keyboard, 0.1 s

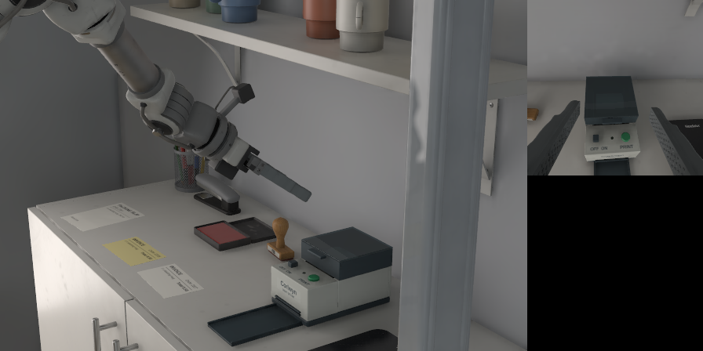R 38 447 1310, 73 60 32, 40 0 -92, 80. Camera 1532, 0 31 95, 100 1 0

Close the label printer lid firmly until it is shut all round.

> a1 r1
